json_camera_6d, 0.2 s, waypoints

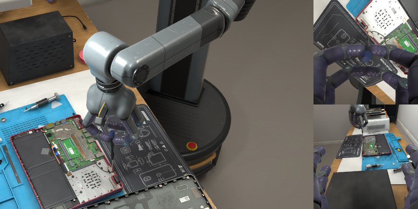R -394 -300 1371, 48 81 -35, -86 36 -35, 151, tips 22 -87 176, 22 87 176, -22 87 176, -22 -87 176. L -103 81 1190, 1 71 71, -96 -18 19, 4, tips 22 12 156, 22 -11 155, -22 -6 154, -22 7 154. Camera 1039, 9 -71 -70
{"right": {"position": [-0.394, -0.300, 1.371], "rotation": [0.153, -0.464, -0.872, -0.865, 0.364, -0.345], "gripper": 0.151, "thumb": [0.022, -0.087, 0.176], "index": [0.022, 0.087, 0.176], "middle": [-0.022, 0.087, 0.176], "ring": [-0.022, -0.087, 0.176]}, "left": {"position": [-0.103, 0.081, 1.190], "rotation": [-0.264, 0.683, -0.681, -0.964, -0.179, 0.195], "gripper": 0.004, "thumb": [0.022, 0.012, 0.156], "index": [0.022, -0.011, 0.155], "middle": [-0.022, -0.006, 0.154], "ring": [-0.022, 0.007, 0.154]}}

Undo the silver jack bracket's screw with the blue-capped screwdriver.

{"right": {"position": [-0.394, -0.300, 1.371], "rotation": [0.153, -0.464, -0.873, -0.865, 0.364, -0.345], "gripper": 0.151, "thumb": [0.022, -0.087, 0.176], "index": [0.022, 0.087, 0.176], "middle": [-0.022, 0.087, 0.176], "ring": [-0.022, -0.087, 0.176]}, "left": {"position": [-0.112, 0.081, 1.193], "rotation": [0.132, 0.719, -0.683, -0.991, 0.074, -0.114], "gripper": 0.000, "thumb": [0.023, -0.001, 0.148], "index": [0.024, 0.012, 0.139], "middle": [-0.022, 0.011, 0.142], "ring": [-0.022, -0.011, 0.142]}}
